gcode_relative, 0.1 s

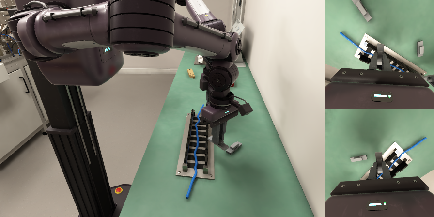R 493 -105 99, 0 0 -100, -70 -72 0, 13. L 468 113 97, -1 0 -100, 46 -89 0, 13. Base. Camera 453 -666 524, -20 85 -49, 98 20 -6

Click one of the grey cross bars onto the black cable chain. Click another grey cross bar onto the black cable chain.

T1 G91 G1 X-10.4 Y10.6 Z0.7 A0.0 B0.0 C7.2 S0.1
T2 G91 G1 X-8.7 Y0.2 Z-0.8 A0.0 B0.2 C-6.8 S0.2
